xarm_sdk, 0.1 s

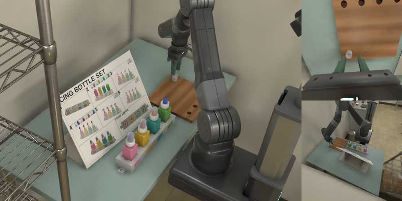R 430 -418 83, 0 1 -100, 2 100 1, 37. Base. Camera -210 1024 1242, 35 -67 -65, -86 -51 6
arm.set_servo_cartesian([430.0, -417.6, 83.1, 179.7, -0.1, 179.1])
arm.set_gripper_position(283)
base.move(0.0, 0.0, 0.0)

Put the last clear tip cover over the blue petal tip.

arm.set_servo_cartesian([432.7, -427.5, 74.3, 180.1, 0.0, 179.1])
base.move(-0.1, 0.1, 0.0)
